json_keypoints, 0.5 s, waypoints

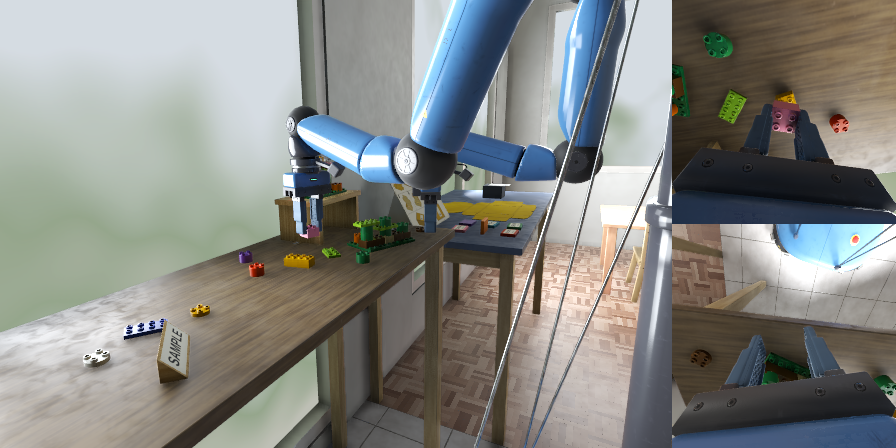R 391 -160 962, 0 0 -100, -44 90 0, 50. L 531 147 1002, 0 1 -100, 20 98 1, 30. Base. Camera -88 787 1198, 63 -75 -21, -77 -64 -4
{"right": {"points": [391.0, -160.2, 1082.1, 406.4, -191.7, 962.1, 375.6, -128.4, 962.2]}, "left": {"points": [531.2, 146.2, 1121.9, 536.6, 171.7, 1002.1, 526.3, 122.4, 1001.7]}, "base": [0.0, 0.0, 0.000]}

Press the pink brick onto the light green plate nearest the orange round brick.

{"right": {"points": [391.0, -160.0, 1082.2, 406.8, -191.3, 962.1, 375.2, -128.4, 962.2]}, "left": {"points": [515.8, 29.6, 1136.1, 517.0, 39.3, 1016.1, 514.0, 19.5, 1016.1]}, "base": [0.2, 0.0, 0.000]}
